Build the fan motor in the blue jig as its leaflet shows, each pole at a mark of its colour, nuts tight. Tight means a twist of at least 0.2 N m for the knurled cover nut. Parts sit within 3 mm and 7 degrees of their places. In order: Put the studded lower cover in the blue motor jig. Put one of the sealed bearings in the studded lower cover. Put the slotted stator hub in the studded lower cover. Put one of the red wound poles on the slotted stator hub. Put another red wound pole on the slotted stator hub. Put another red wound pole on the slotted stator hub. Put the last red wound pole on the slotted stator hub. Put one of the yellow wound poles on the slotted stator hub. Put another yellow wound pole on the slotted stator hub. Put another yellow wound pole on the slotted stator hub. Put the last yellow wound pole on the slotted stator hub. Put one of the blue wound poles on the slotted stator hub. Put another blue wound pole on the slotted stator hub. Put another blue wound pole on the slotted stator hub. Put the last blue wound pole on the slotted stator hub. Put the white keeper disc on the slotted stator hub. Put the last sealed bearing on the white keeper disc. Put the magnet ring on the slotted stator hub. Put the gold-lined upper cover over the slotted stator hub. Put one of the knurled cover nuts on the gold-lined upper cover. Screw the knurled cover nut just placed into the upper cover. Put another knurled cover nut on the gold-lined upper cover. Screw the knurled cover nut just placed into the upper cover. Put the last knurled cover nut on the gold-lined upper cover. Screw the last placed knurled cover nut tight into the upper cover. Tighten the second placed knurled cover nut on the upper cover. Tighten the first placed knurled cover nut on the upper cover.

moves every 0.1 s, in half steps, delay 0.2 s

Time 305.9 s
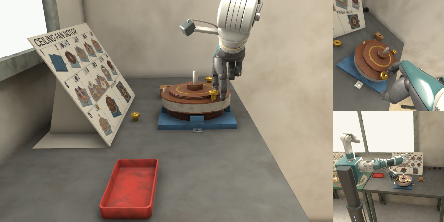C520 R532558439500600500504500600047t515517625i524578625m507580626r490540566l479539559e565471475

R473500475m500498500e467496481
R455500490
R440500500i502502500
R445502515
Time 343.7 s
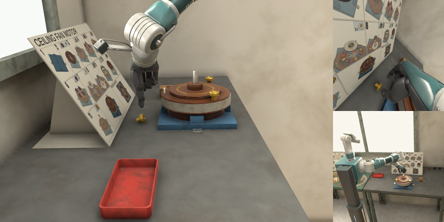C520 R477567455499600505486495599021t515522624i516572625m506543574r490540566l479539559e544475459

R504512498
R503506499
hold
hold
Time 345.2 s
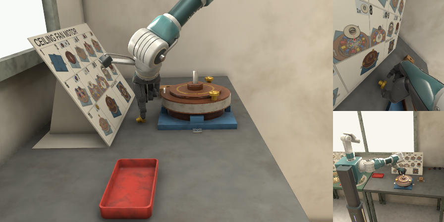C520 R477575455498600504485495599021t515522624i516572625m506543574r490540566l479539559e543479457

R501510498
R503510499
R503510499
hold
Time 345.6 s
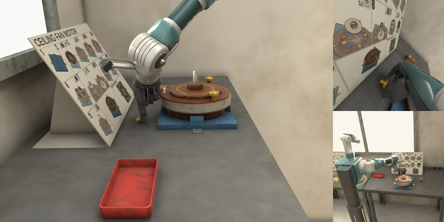C520 R477577455498600504485495599021t515522624i516572625m506543574r490540566l479539559e543481457

R502502497
hold
hold
Rt500503500
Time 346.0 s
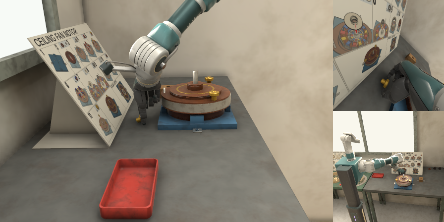C520 R477579455498600504485495599021t515522624i516572625m506543574r490540566l479539559e542481456

Rt500506500i500496500
hold
Rt500505500
Rt500504500i500496500
Rt499504500i499496500
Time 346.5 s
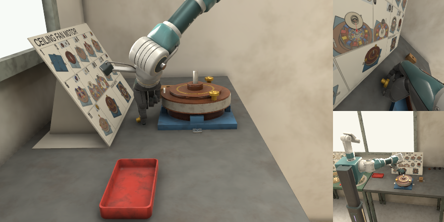C520 R477579455498600504485495599015t515527624i516569625m506543574r490540566l479539559e542481456

Rt499504500i499496500
R501494498t500500499i499500500
R502480497500496500500t501505498i501495498m500500499r500500499
R503466495500492496500t502510497i502489497m500500497r500500497l500500497
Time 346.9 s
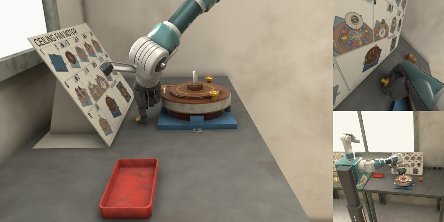C520 R477579455498600504485495599010t514530625i515567626m506543574r490540566l479539559e542481456

R506466490501488491500t501514496i502486496l501500497
R507474483502482485500m500500497r500500497
R507486476503470479500m500500497r500500497l501501498
R507494467505462471500m500500497l500500498
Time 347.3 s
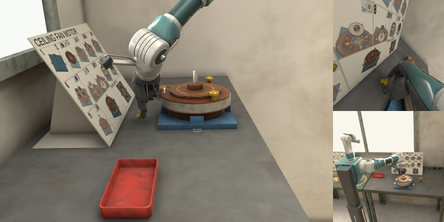C520 R478573454502600504478496598008t515531624i515565625m506543572r490540563l479540557e543477458

R511498465507458467500m500500497r500500497l500500498
R512498463510456467500m500500497r500500497l500500498
R512498463513454469500e484502479
R513498461515456470500m500500497r500501497l500501498e482508476
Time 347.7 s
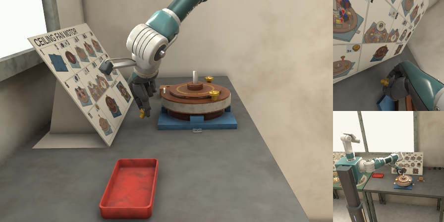C520 R480572448521597512452500588008t515531624i515565625m506544568r490540560l479540554e540475454

R514500460517456471500e479506472
R514502460520456473500
R513500461521456475500t502513497m500501498r499501499l500501499
R514502460523456476500e486516476
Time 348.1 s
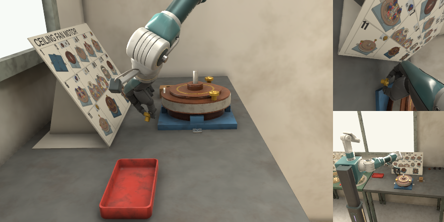C520 R483572441535588532427505568008t515531624i515565625m507544565r490541557l479541552e536476449

R517504459526456478500e487524474
R518506460528456479500i502488497r500501499l500500499e482518467
R518506460529454482500e477508459
R518506460530454485500e477504457
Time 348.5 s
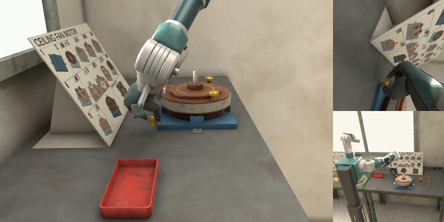C520 R485572435535576554412508546009t515531624i515565625m507545563r490542557l478542552e533478445

R519506463530458487500
R517506466528462491500
R515504474523468492500
R511502481516478496500
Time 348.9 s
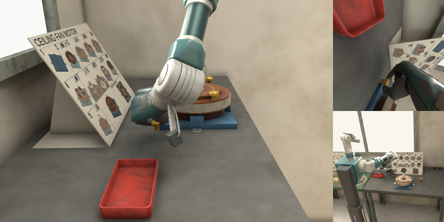C520 R489573427519556581402513515009t515532624i515566625m507545563r490542556l478542551e527480434

R508500491508488498500
R505500496503496499500
hold
hold
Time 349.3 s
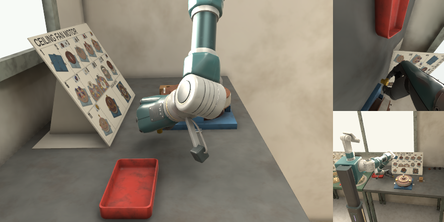C520 R490573424509547588401515502009t515532624i515566625m507545563r490542556l478542551e526481430

R502500497
R502504497
R501508498
R501510498
